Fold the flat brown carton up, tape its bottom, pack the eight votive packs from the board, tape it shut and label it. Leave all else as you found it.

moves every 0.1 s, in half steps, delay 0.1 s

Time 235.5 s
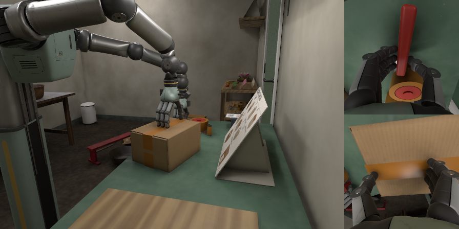C515 R495570482500600499442499418110t500435645i523563647m500563647r477563647e459465426 L508598569500600500560500580019t500520645i523484647m500484647r477483647e443496583

Lt500486494i500508496m500508496r500507497
Rm500501500 Lt500477489i500512494m500513494r500512495
Ri500500499m500501500r500499501 Lt500474487i500514494m500514494r500513495
Lm500515495r500514495
hold
Rt500501500
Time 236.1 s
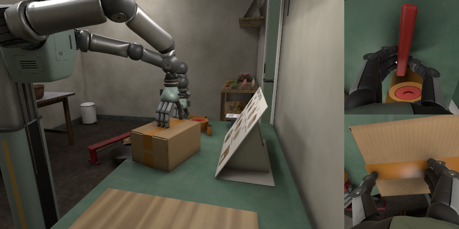C515 R495570482500600499442499418110t500435645i523563646m500563647r477563647e459465426 L508599569500600500560500580016t500519644i523485646m500485647r477484646e443496583

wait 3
Rr500499500 L489488494486490508500
L482480488473478515500
L480478486468472518500
Ri500500501 L483476484468472516500e509502473
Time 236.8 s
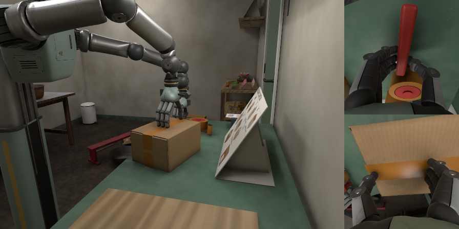C515 R495570482500600499442499418110t500435645i523563646m500563647r477563647e459465426 L507597567494599489553512584016t500518644i523485646m500485647r477484647e443496583

Rm500499500 L487478485469470512500e503498493
L491480484469468510500e494496509
Rt500500501 L491482484470466508500e492506523
L493482484468466506500e484514531
